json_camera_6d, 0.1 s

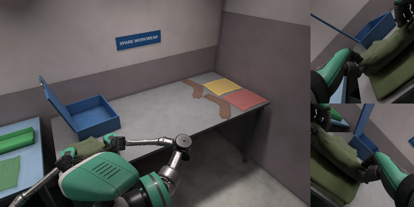R -289 264 1250, -17 62 77, -60 -68 42, 3, tips 17 41 123, 19 61 126, 3 57 126, -13 53 122, -27 53 109. L -466 321 1180, -10 59 80, 26 79 -55, 2, tips 17 -44 122, 21 -62 125, 5 -61 126, -13 -56 121, -27 -57 109. Base. Camera 1003, -4 -84 -55
{"right": {"position": [-0.289, 0.264, 1.250], "rotation": [-0.779, 0.396, -0.486, -0.605, -0.679, 0.417], "gripper": 0.003, "thumb": [0.017, 0.041, 0.123], "index": [0.019, 0.061, 0.126], "middle": [0.003, 0.057, 0.126], "ring": [-0.013, 0.053, 0.122], "little": [-0.027, 0.053, 0.109]}, "left": {"position": [-0.466, 0.321, 1.180], "rotation": [0.961, -0.155, 0.230, 0.259, 0.795, -0.549], "gripper": 0.002, "thumb": [0.017, -0.044, 0.122], "index": [0.021, -0.062, 0.125], "middle": [0.005, -0.061, 0.126], "ring": [-0.013, -0.056, 0.121], "little": [-0.027, -0.057, 0.109]}, "base": [0.000, 0.000, 0.000]}

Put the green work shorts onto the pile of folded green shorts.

{"right": {"position": [-0.283, 0.280, 1.248], "rotation": [-0.781, 0.393, -0.485, -0.606, -0.662, 0.440], "gripper": 0.000, "thumb": [0.019, 0.068, 0.109], "index": [0.020, 0.041, 0.118], "middle": [0.004, 0.046, 0.121], "ring": [-0.013, 0.052, 0.122], "little": [-0.027, 0.053, 0.109]}, "left": {"position": [-0.461, 0.335, 1.178], "rotation": [0.961, -0.153, 0.230, 0.260, 0.779, -0.570], "gripper": 0.000, "thumb": [0.019, -0.068, 0.110], "index": [0.020, -0.046, 0.119], "middle": [0.005, -0.051, 0.121], "ring": [-0.013, -0.056, 0.121], "little": [-0.027, -0.058, 0.109]}, "base": [0.000, 0.000, 0.000]}
